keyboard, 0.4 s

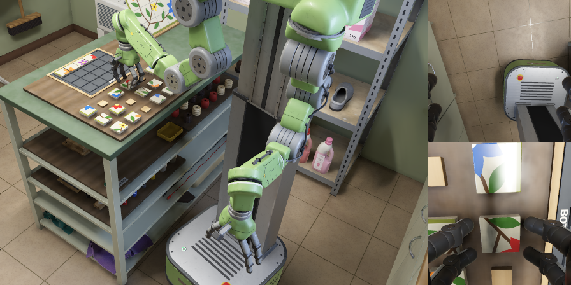R -259 985 1465, 0 100 -1, -84 0 55, 52, tips 18 -34 146, 18 34 146, -18 34 146, -18 -34 146. L 134 984 700, 0 100 0, -72 0 69, 126, tips 18 74 147, 18 -74 147, -18 -74 147, -18 74 147. Base. Camera 1034, 5 66 75, 100 -8 0

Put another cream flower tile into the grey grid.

R> f10 x9 thumb 0 5 0 index 0 -4 0 middle 0 -4 0 ring 0 5 0
